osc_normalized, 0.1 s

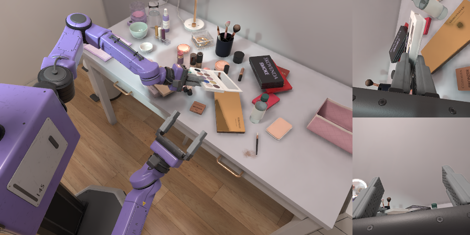R 502 168 317, 50 72 49, 82 -57 0, 94. L 515 467 201, 88 31 -36, -24 -38 -90, 11. Camera 524 -225 882, -9 59 -80, 99 15 0

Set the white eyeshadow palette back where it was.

[0.000, 0.000, 0.000, 0.000, 0.000, 0.000, -1.00, -0.016, 0.065, -0.085, 0.081, 0.021, 0.070, 0.87]
